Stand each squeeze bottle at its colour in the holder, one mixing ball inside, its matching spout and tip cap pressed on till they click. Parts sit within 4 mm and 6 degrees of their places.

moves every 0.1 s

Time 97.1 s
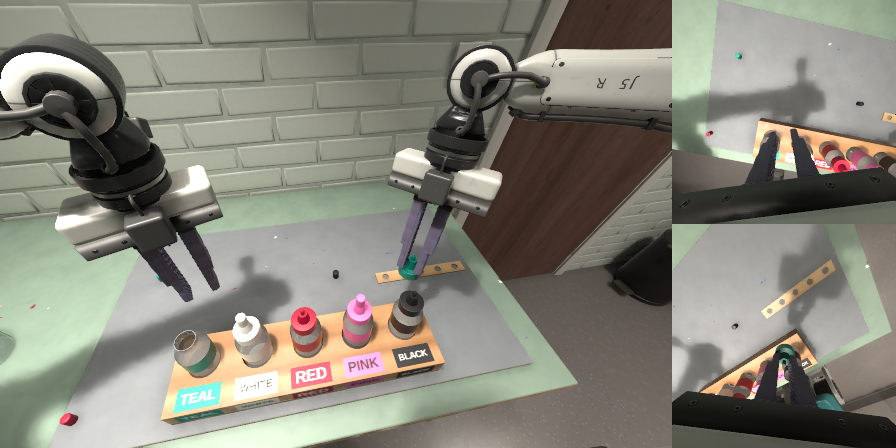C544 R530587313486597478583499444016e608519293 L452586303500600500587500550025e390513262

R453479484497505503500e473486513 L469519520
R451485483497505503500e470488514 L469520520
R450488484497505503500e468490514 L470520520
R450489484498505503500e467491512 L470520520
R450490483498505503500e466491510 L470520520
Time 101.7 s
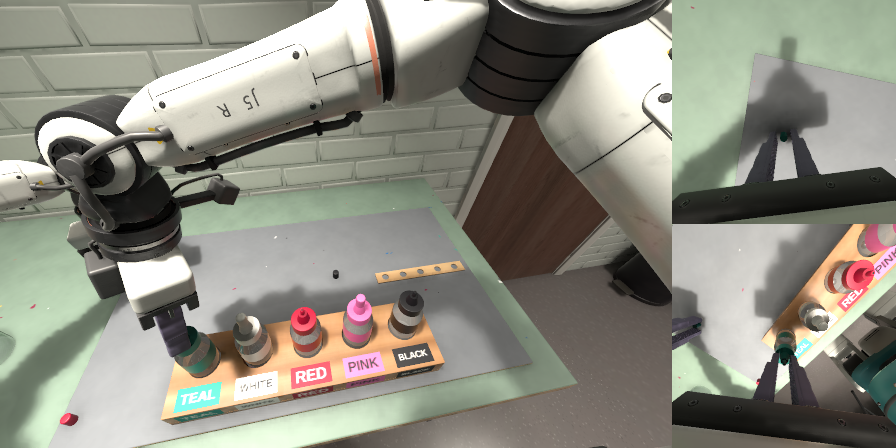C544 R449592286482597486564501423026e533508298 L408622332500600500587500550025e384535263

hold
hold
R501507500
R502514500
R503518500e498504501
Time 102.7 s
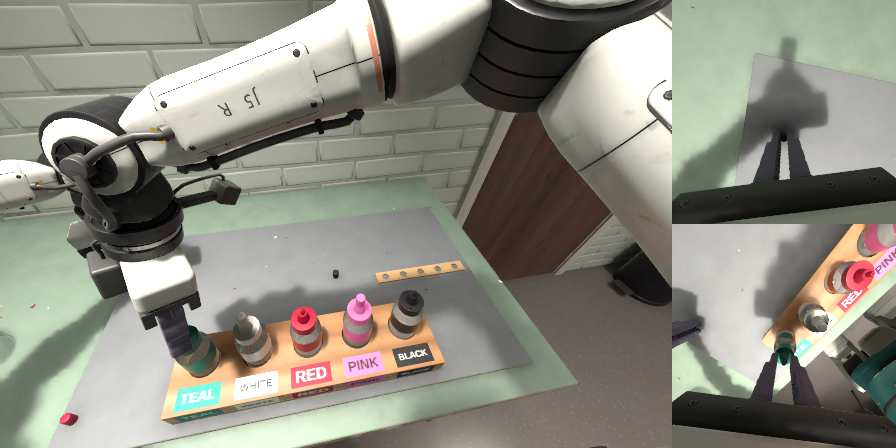C544 R449592286483597486564500423022e533507298 L408622332500600500587500550012e384535263

R500502500
R500502500
hold
R500498500 L501497500e501495501
R501490500 L502490498
R505477501 L507480493
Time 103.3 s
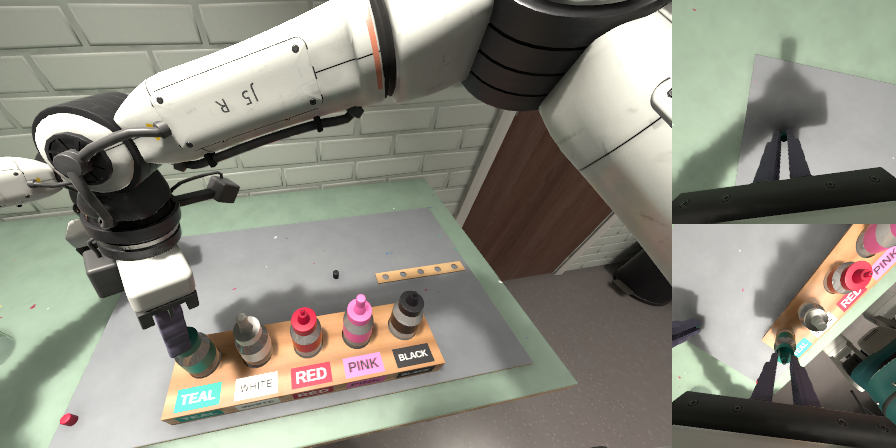C544 R449591285483597486564500423022e534506298 L408621332500600500587500550012e384533263

R511465502500500499500 L514472485
R522463503501500498500 L520467478
R533471506502500498500 L525468474
R542483512502500497500 L527470472
R546496516502500496500e537491502 L527473471
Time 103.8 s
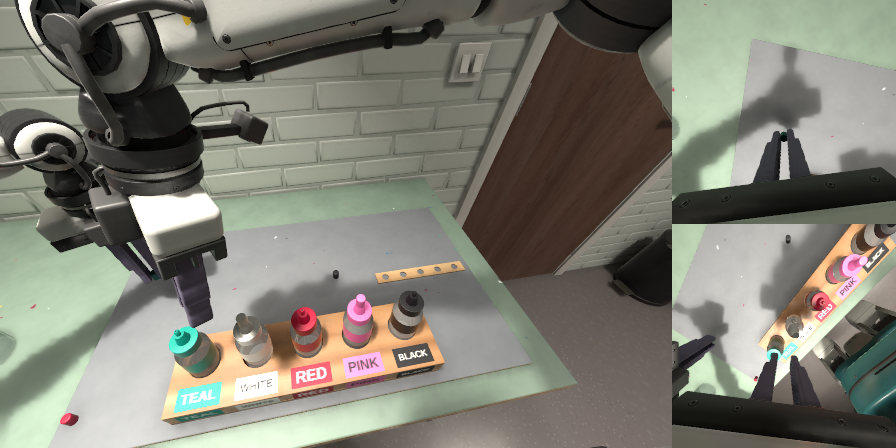C544 R463574289485598488564501423022e548498298 L419603320500600501587500550012e380526256

R546507521502500496500e536495503 L525477473e499486492
R544514524503500496500 L521481478
R540519528503500496500 L518485482
R536523531503500496500 L516487483
R532525534503500496500 L519485480
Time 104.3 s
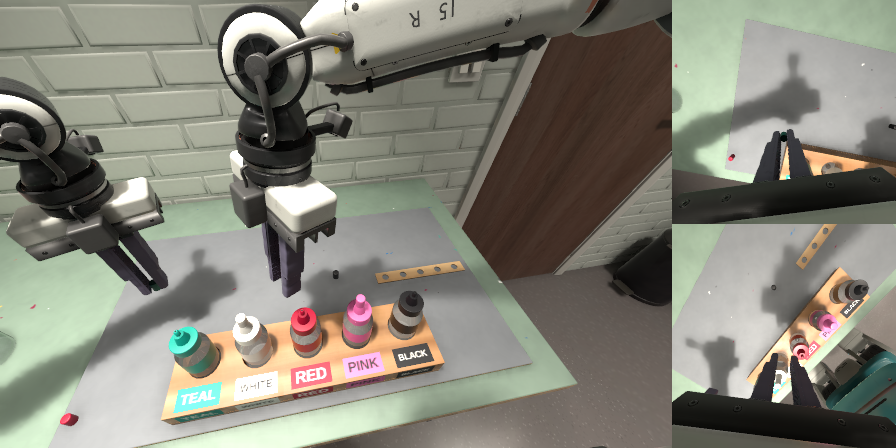C544 R486582303492599494564500423022e565499300 L431593307500600500587500550012e379520252

R528526536503500496500 L525481475
R524527538502500497500e508513506 L529479470
R521529538502500497500e504514507 L529480468e506484499
R517532537503500497500 L527484471
R513535536503500497500 L524491476
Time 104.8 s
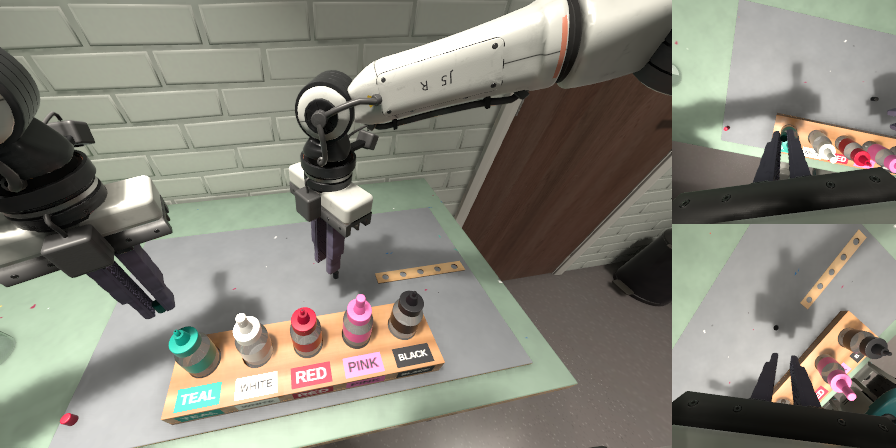C544 R499598323497600497564500423022e570508304 L445582292499600501587500550012e381513252

R509537530502500498500 L517498483
R505536521502500499500 L510504490
R503529512 L504506496
R501519505
R500511502 L500501500
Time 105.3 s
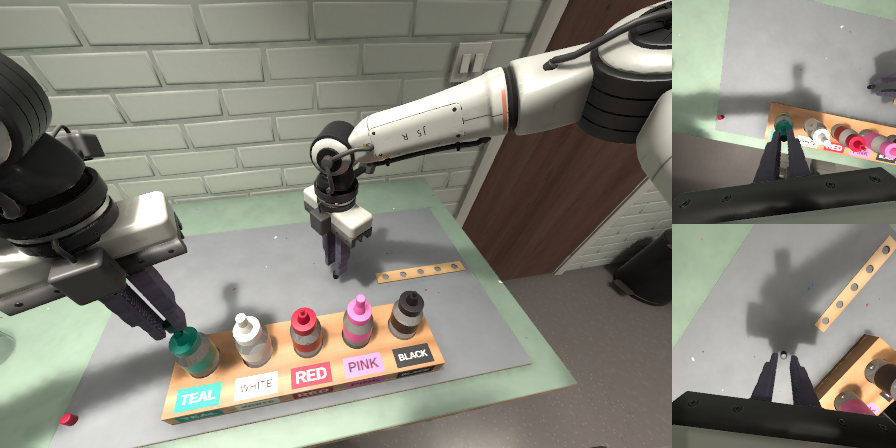C544 R503615333500600499564500423022e567518308 L450583287500600500587500550012e383512253

hold
hold
hold
hold
hold
R500507500 L500502500
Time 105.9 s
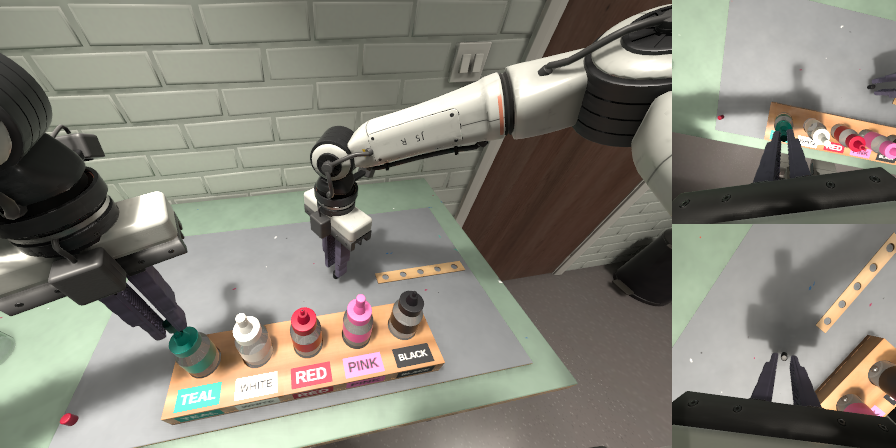C544 R503616333500600500564500423022e567519309 L450583287500600500587500550012e383512253

R500513499 L500504500
R500514499 L500506500
R500511500 L500507499
R500506500 L500507499
L500507500
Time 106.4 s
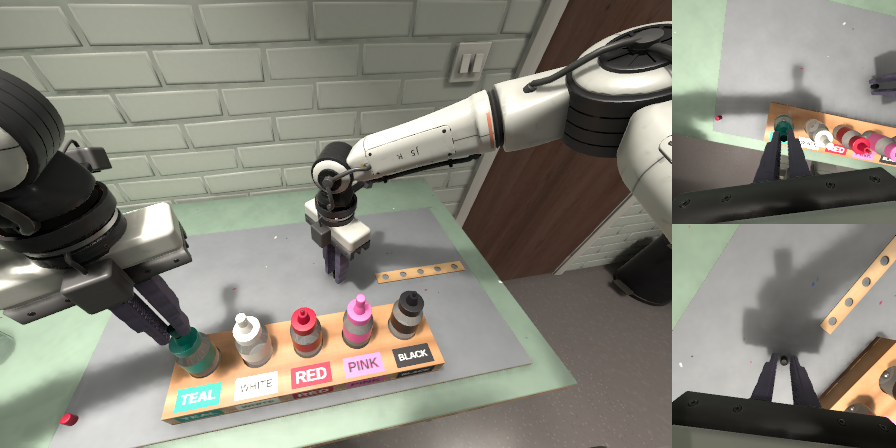C544 R502622333500600500564500423022e566522310 L450587286500600500587500550012e383514254

hold
L500502500
hold
hold
R500500500500500500478 L500502500500500500510
L500502500500500500507
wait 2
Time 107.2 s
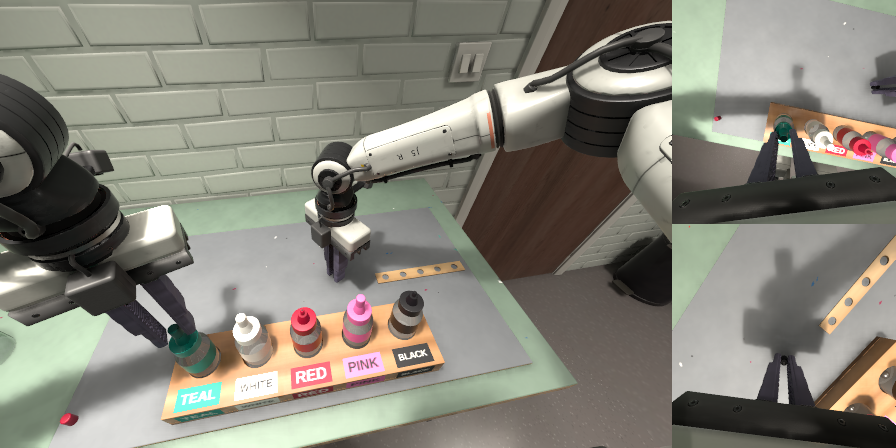C544 R503622333500600500564500423012e566522310 L450588287500600500587500550019e383514254

hold
hold
L500496500
L500488500
L500487500
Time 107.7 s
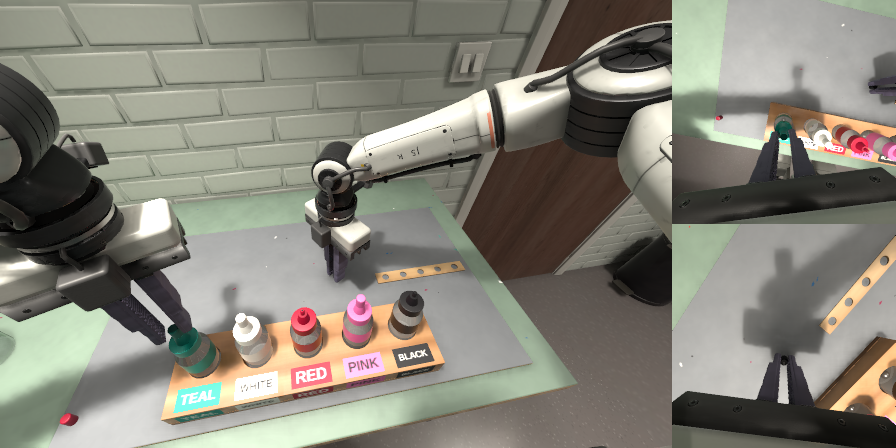C544 R503622333500600500564500423012e566522309 L450584287500600500587500550019e383513254

hold
L500499500
hold
hold
L500500500500500500481
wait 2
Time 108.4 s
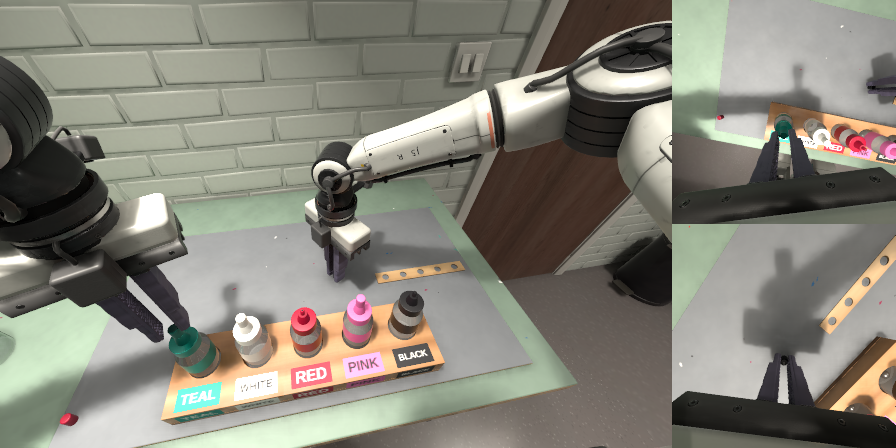C544 R503622333500600500564500423012e566522309 L450584286500600500587500550008e383513253

hold
hold
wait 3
L500501500e501497499
L500503500
L500503500
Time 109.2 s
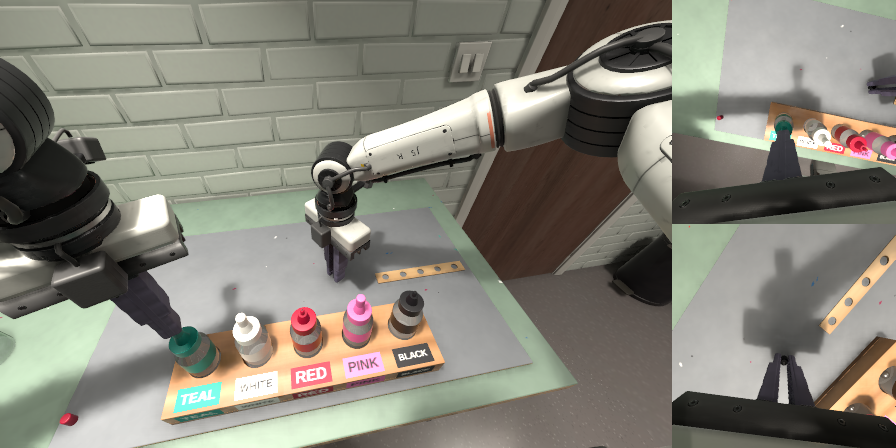C544 R502622333500600500564500423012e566522310 L450584287500600500587500550000e383512253

hold
hold
L499510499
L498517499
L497519498
hold
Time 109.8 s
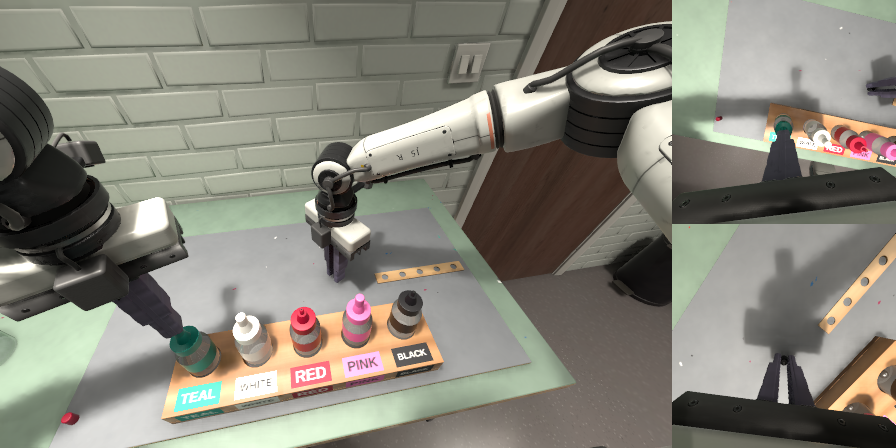C544 R502622333499600500564501423012e566522310 L450585287500600502587499550000e382513253

L498511498
L499503499
L500502500
R500500501 L500502500
hold
hold
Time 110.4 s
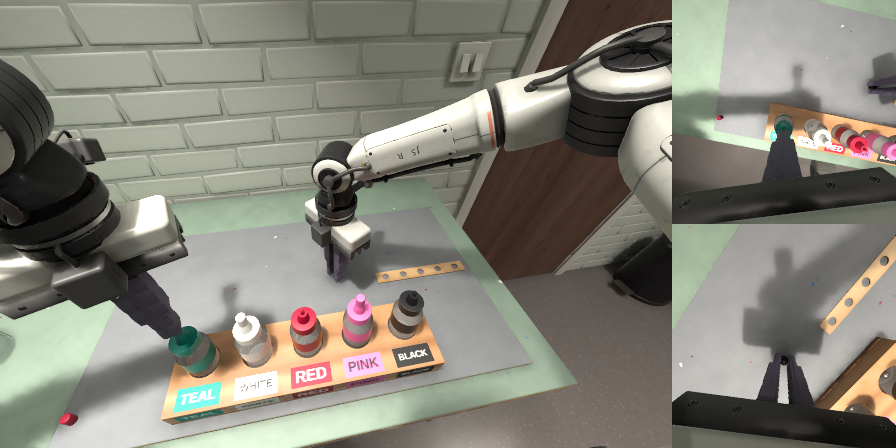C544 R503621333500600500564500423012e566522310 L450584287500600500587500550000e383513253

R501492499e499491498 L499495499499500500525
R502481497e503485496 L496488498
R507467491 L488487496
R514458485 L478492492
R520456478 L468504487
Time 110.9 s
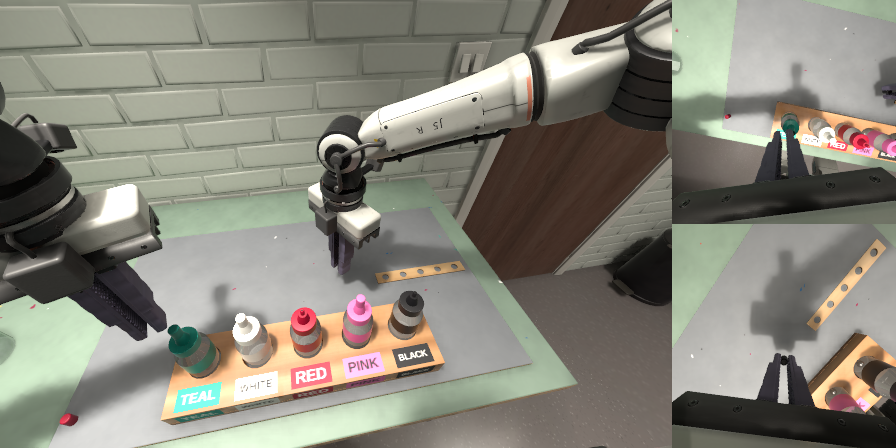C544 R506609329499600501564501423012e572513306 L445580284500600499587500550020e379513248

R522460474 L462516485e476520462
R522468475 L464522486
R521474477 L469521489
R518480480 L476518491500500501500
R517482481e517488486 L479517492
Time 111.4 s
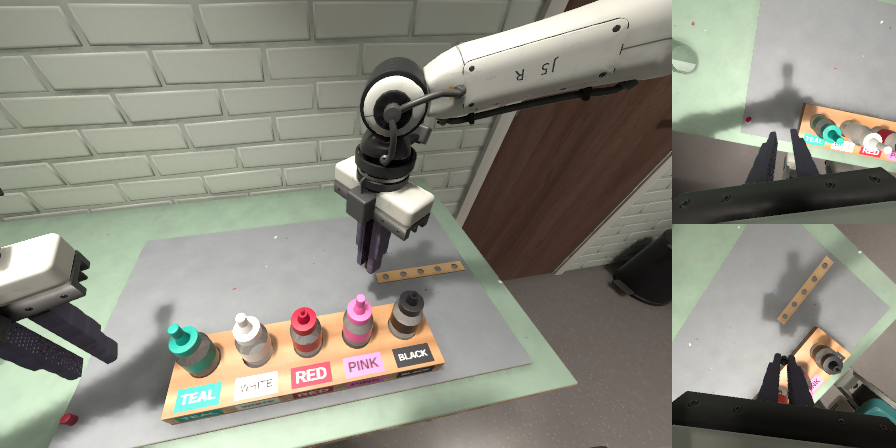C544 R516592318499600501564501423012e588503297 L428589278501600500587500550025e369525230

R521479476 L475522490
R526476471 L468528488
R526481471 L465532486
R522490476 L466534487
R513500484 L472533490
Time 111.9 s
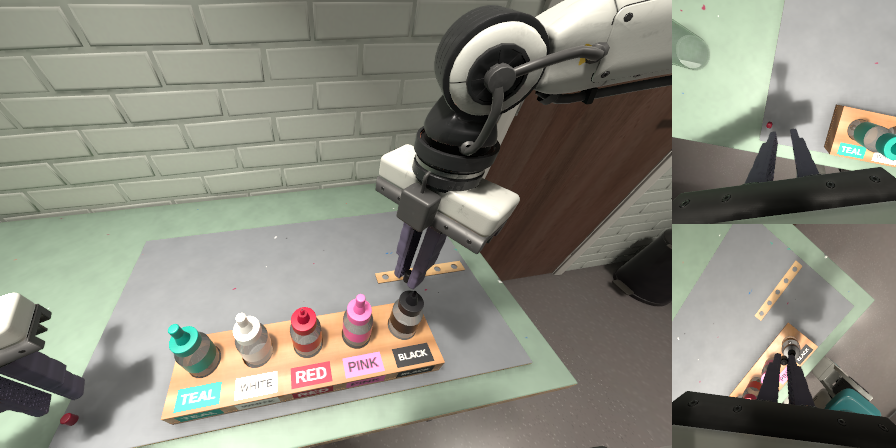C544 R530581303499600501564501423012e602499287 L410606272501600500587499550025e366538211

R506506492 L478529492
L487521495
R501502500 L494514498
L498507499
hold
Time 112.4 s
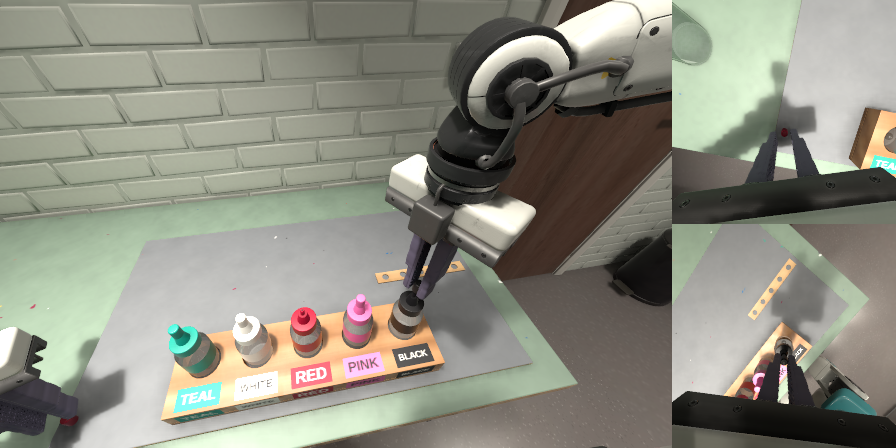C544 R531583300500600500564500423012e604500286 L404616269500600500587500550025e366541204

hold
hold
hold
R499502500 L501506501
R499505500 L502513501
R500507500 L501514500
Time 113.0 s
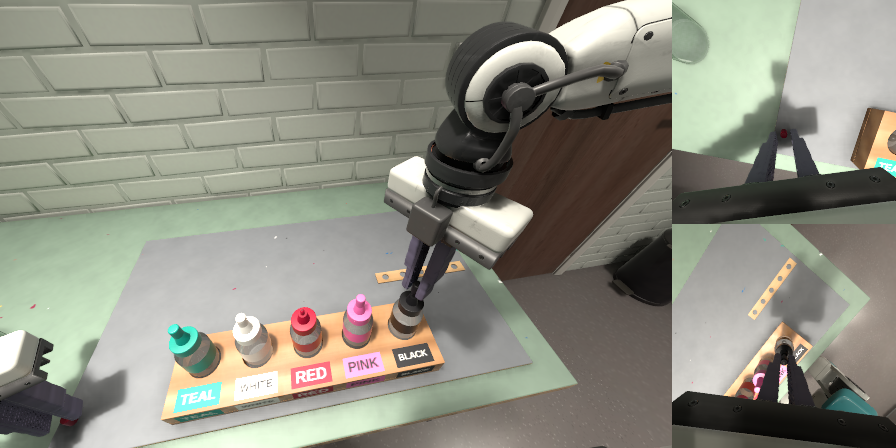C544 R531584300500600500564500423012e603500287 L404619269500600500587500550025e366541205

R501507500e498499500 L500511500
R500507500 L500506500
R500506500
R500504500
hold
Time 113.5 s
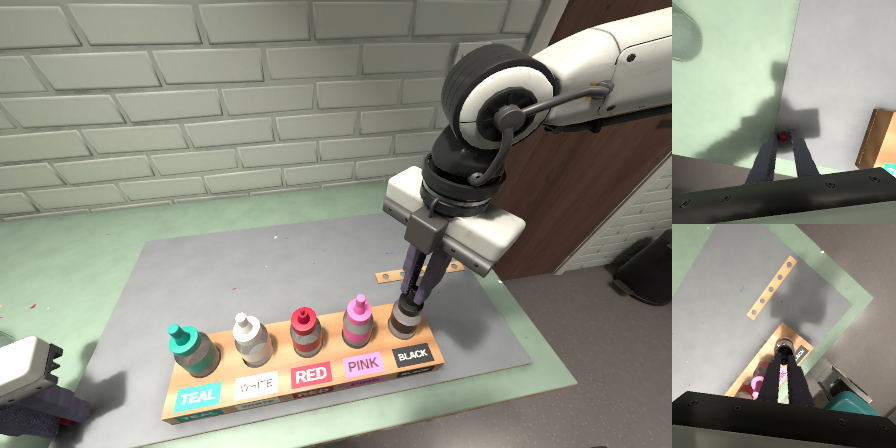C544 R531587301500600500564500423012e603500287 L404622269500600500587500550025e366541206

hold
R500502500500500500510 L500500500500500500475
R501502500500500500507
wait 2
R500502500
hold
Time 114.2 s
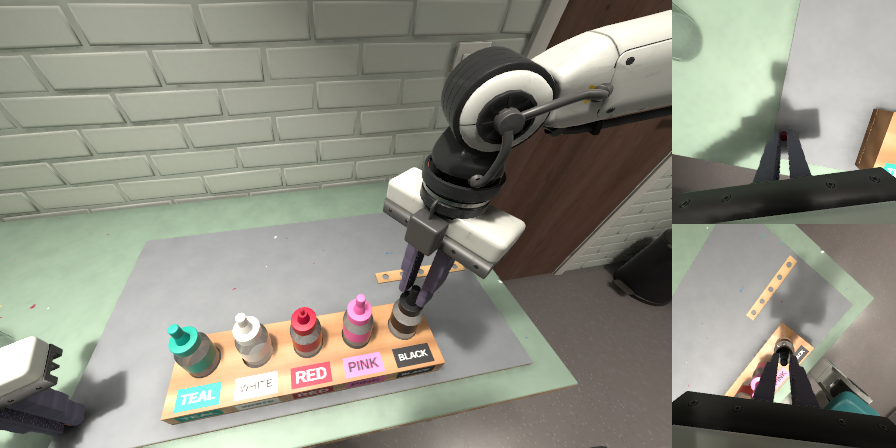C544 R531587300500600500564500423019e603501287 L404622269500600500587500550012e366541205

R500496500
R500489500
R500487500
hold
hold
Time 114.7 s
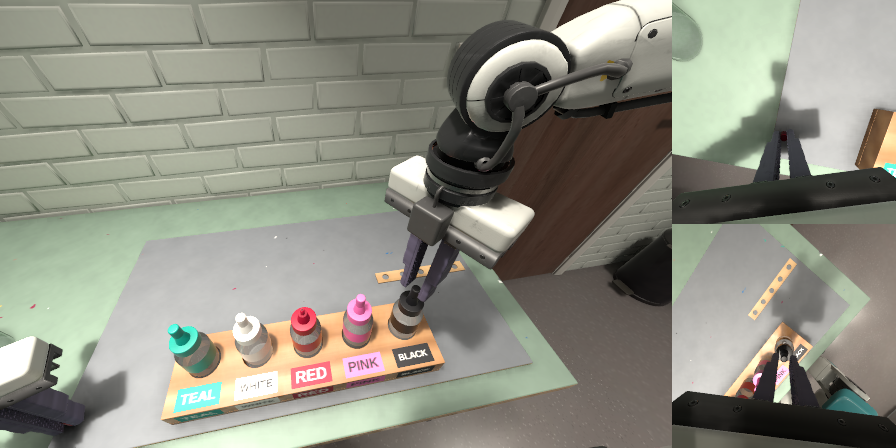C544 R531583301499600500564501423019e604500286 L404622269500600500587500550012e366541205

hold
hold
R500500500500500500481
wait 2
R501500500
R501502500
R500504500
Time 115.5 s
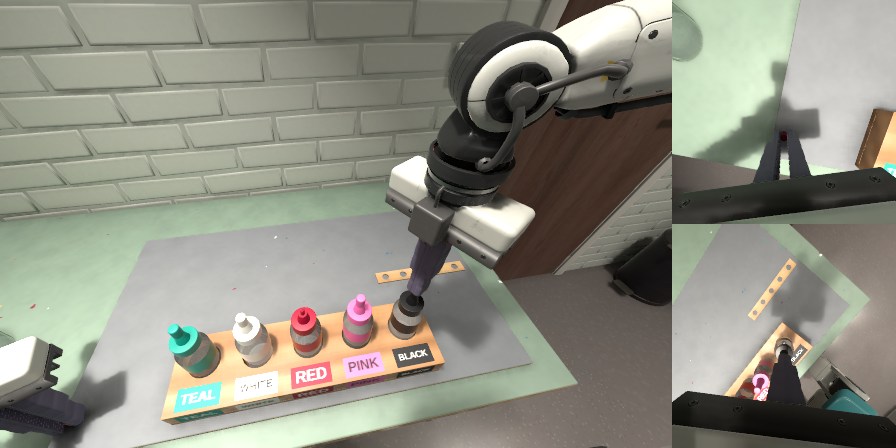C544 R532584301499600500564501423000e604500286 L404622269500600500587500550012e366541205

hold
hold
hold
R502510500
R503517500
R503519499499500499500
